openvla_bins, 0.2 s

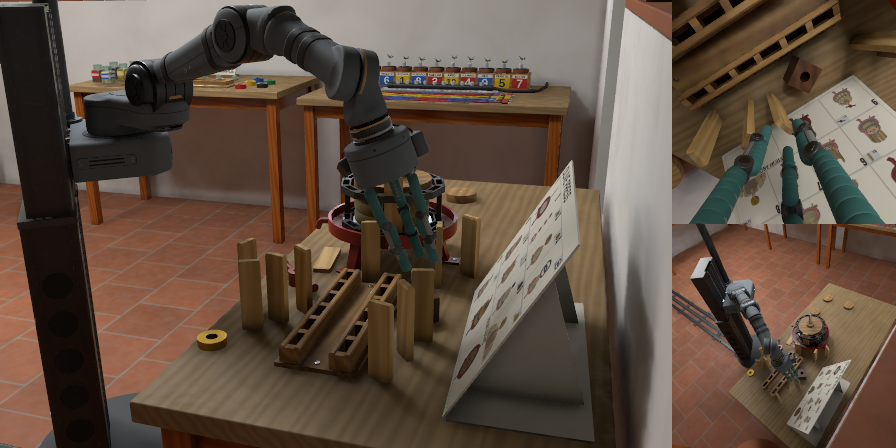R 128 48 1107, 36 89 27, 9 -32 94, 36. Base. Camera 556, -2 -95 -32

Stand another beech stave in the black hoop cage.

132 142 133 128 128 128 73 128 128 128
